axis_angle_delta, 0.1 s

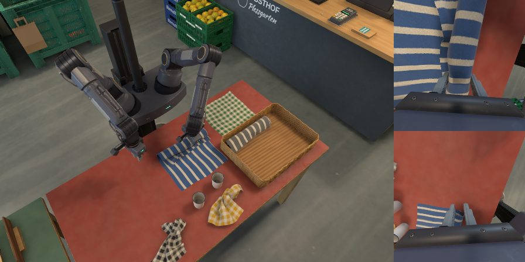R 419 -267 172, 1 0 -100, -97 -25 -1, 20. L 423 27 38, -24 0 -97, -97 1 24, 50. Base. Camera 1085 -428 1216, -47 36 -80, 62 78 -1

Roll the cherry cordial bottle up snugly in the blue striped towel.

right position: 0.0 0.0 0.0
left position: 0.5 -0.1 0.1; rotation: 0.01 1.00 0.00 7.7; gripper: 4.0
base: 0.0 0.0 0.0
